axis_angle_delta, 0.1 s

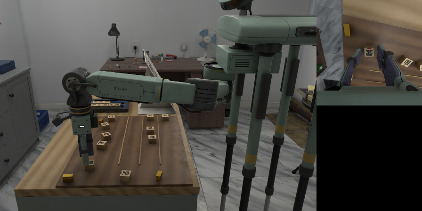R 715 332 62, 0 0 -100, 19 -98 0, 42. Base. Camera 488 1073 508, -1 -94 -35, -100 1 0

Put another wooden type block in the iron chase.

position: 0.0 0.0 -0.9
base: 0.0 0.0 0.0
